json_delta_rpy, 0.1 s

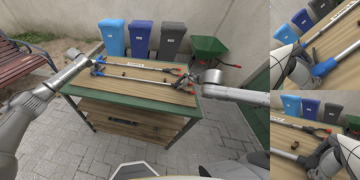R 603 -380 886, 16 41 -90, 94 -35 1, 33, tips 14 23 134, 23 73 136, 8 73 135, -11 47 60. L 818 229 886, 2 1 -100, -93 36 -1, 14, tips 15 -30 134, 16 -71 135, 7 -48 68, -11 -47 60. Base. Camera 135 -10 1372, 68 -8 -73, -12 -99 0

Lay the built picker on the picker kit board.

{"right": {"position": {"x": -1.5, "y": -2.0, "z": 0.0}, "grip": 0.18}, "left": {"position": {"x": 0.3, "y": 2.1, "z": -0.1}, "grip": 0.00}}
